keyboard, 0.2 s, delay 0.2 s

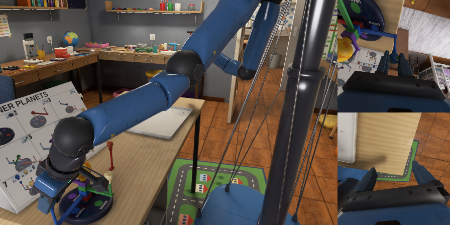R 149 395 1483, -13 99 11, -10 -12 99, 94. L -273 417 458, -44 88 19, -30 6 -95, 26. Base. Camera 535, 1 38 93, 100 -2 0

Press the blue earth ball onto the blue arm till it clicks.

L> d1 r9 w3 k3 j1 x8
